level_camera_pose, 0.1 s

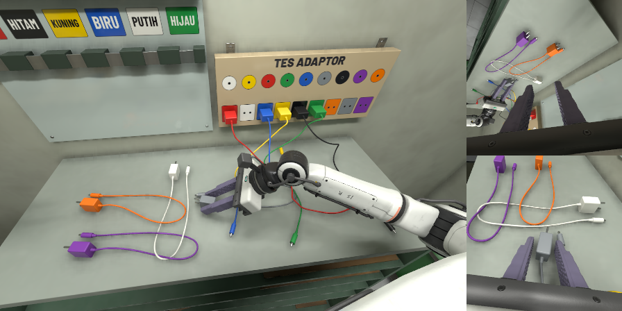R -69 479 320, -76 64 10, 13 0 99, 40. L -444 239 166, 39 73 56, -81 -2 58, 40. Base. Head -22 43. Camera 500, 0 68 73, 100 0 0
R483620330424564510513500599040 L389560291539573556419498558040 B500500500 E500500

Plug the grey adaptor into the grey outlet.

R483620330424564510513500599000
